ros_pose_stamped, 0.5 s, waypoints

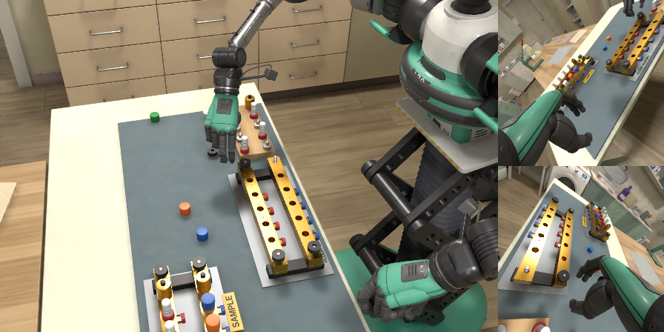R 505 -161 91, -1 0 -100, 47 88 -1, 43, tips 15 18 124, 23 76 125, 6 76 126, -10 40 66, -21 39 60. L 418 419 170, 0 -1 -100, -85 53 0, 41, tips 15 -19 124, 23 -75 125, 6 -75 126, -10 -41 66, -21 -39 59. Base. Camera 821 857 945, -26 -72 -65, -94 34 0
right_pose: {position: {x: 0.5046, y: -0.1606, z: 0.0910}, orientation: {x: -0.244, y: -0.970, z: 0.003, w: 0.003}}
right_gripper: {position: 0.0430}
right_thumb: {thumb_x: 0.0150, thumb_y: 0.0179, thumb_z: 0.1244}
right_index: {index_x: 0.0234, index_y: 0.0759, index_z: 0.1253}
right_middle: {middle_x: 0.0061, middle_y: 0.0760, middle_z: 0.1256}
right_ring: {ring_x: -0.0099, ring_y: 0.0400, ring_z: 0.0657}
right_little: {little_x: -0.0214, little_y: 0.0387, little_z: 0.0595}
left_pose: {position: {x: 0.4180, y: 0.4192, z: 0.1699}, orientation: {x: 0.486, y: -0.874, z: 0.002, w: 0.002}}
left_gripper: {position: 0.0410}
left_thumb: {thumb_x: 0.0149, thumb_y: -0.0190, thumb_z: 0.1243}
left_index: {index_x: 0.0234, index_y: -0.0750, index_z: 0.1254}
left_middle: {middle_x: 0.0062, middle_y: -0.0749, middle_z: 0.1255}
left_ring: {ring_x: -0.0099, ring_y: -0.0406, ring_z: 0.0658}
left_little: {little_x: -0.0211, little_y: -0.0393, little_z: 0.0592}
base: {forward: 0.0000, left: 0.0000, turn_left: 0.000}

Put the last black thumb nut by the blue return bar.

right_pose: {position: {x: 0.5229, y: -0.2544, z: 0.0585}, orientation: {x: -0.132, y: -0.991, z: 0.002, w: 0.004}}
right_gripper: {position: 0.0433}
right_thumb: {thumb_x: 0.0151, thumb_y: 0.0176, thumb_z: 0.1244}
right_index: {index_x: 0.0234, index_y: 0.0759, index_z: 0.1252}
right_middle: {middle_x: 0.0061, middle_y: 0.0762, middle_z: 0.1255}
right_ring: {ring_x: -0.0100, ring_y: 0.0399, ring_z: 0.0655}
right_little: {little_x: -0.0211, little_y: 0.0385, little_z: 0.0598}
left_pose: {position: {x: 0.4179, y: 0.4192, z: 0.1698}, orientation: {x: 0.486, y: -0.874, z: 0.002, w: 0.002}}
left_gripper: {position: 0.0411}
left_thumb: {thumb_x: 0.0150, thumb_y: -0.0187, thumb_z: 0.1243}
left_index: {index_x: 0.0234, index_y: -0.0751, index_z: 0.1254}
left_middle: {middle_x: 0.0062, middle_y: -0.0749, middle_z: 0.1257}
left_ring: {ring_x: -0.0099, ring_y: -0.0406, ring_z: 0.0656}
left_little: {little_x: -0.0216, little_y: -0.0397, little_z: 0.0591}
base: {forward: -0.0002, left: 0.0001, turn_left: 0.000}
